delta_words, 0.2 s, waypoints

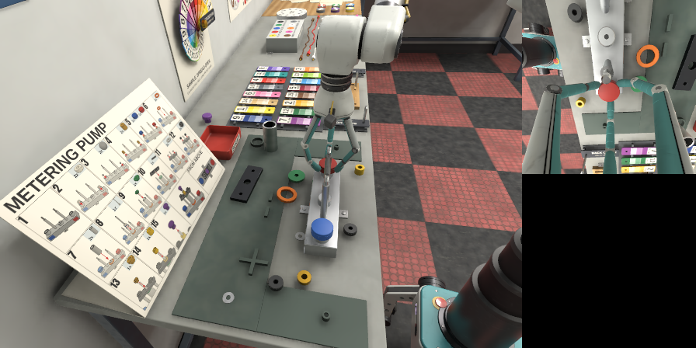R 127 486 573, 0 100 0, -71 0 71, 39, tips 0 -26 199, 24 10 199, -21 16 199. Base. Camera 550, -5 66 75, 100 7 0

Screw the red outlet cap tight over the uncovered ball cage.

R up 8 cw 2 open 2t500500500i500501500m498499500 B500500500
